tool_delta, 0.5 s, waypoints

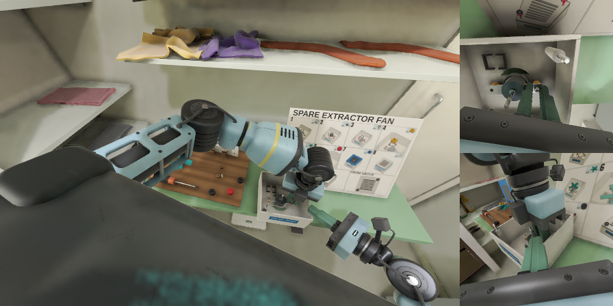R 256 469 185, -58 25 78, 80 0 60, 0. L 225 522 244, 0 100 0, 91 0 -42, 14. Base. Camera 1419, 0 74 67, 100 0 0

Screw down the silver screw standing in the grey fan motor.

R498501500500499500500 L501500500500500385500 B500500500
